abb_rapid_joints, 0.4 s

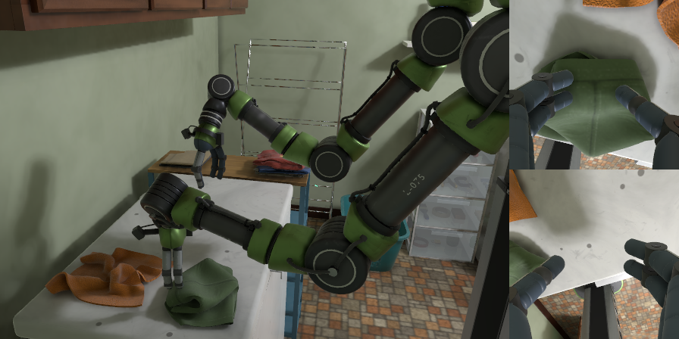R joints 8 28 94 43 -110 117, 619 -226 1052, 0 0 -100, -26 -96 0, 60, tips 0 -39 145, 12 38 146, -12 38 147. L joints -12 24 79 35 -83 119, 617 43 923, 0 0 -100, 26 -96 0, 42, tips 0 30 145, 12 -29 147, -12 -29 147. Torso joints 698. Base. Camera 291 815 1496, 18 -92 -36, -98 -20 2
T_ROB_R: MoveAbsJ [8.0,28.3,93.8,42.5,-109.6,116.6], vmax, fine, tool0;
T_ROB_R: g_MoveTo 59.8;
T_ROB_R: Set_thumb [0.0,-38.9,145.4];
T_ROB_R: Set_index [11.5,38.1,146.5];
T_ROB_R: Set_middle [-11.5,37.8,146.8];
T_ROB_L: MoveAbsJ [-12.0,23.6,78.7,35.0,-83.0,119.0], vmax, fine, tool0;
T_ROB_L: g_MoveTo 42.2;
T_ROB_L: Set_thumb [0.0,30.3,145.5];
T_ROB_L: Set_index [11.5,-28.9,146.7];
T_ROB_L: Set_middle [-11.5,-28.9,146.7];
Set_torso [698.1];
Set_base [0.0,0.0,0.0];

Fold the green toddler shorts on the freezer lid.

T_ROB_R: Set_thumb [0.0,-38.8,145.2];
T_ROB_R: Set_index [11.5,38.2,146.4];
T_ROB_R: Set_middle [-11.5,37.4,146.3];
T_ROB_L: MoveAbsJ [-12.1,22.9,76.8,35.0,-80.1,117.6], vmax, fine, tool0;
T_ROB_L: g_MoveTo 42.4;
T_ROB_L: Set_thumb [0.0,30.8,145.5];
T_ROB_L: Set_index [11.5,-28.7,146.7];
T_ROB_L: Set_middle [-11.5,-28.7,146.6];
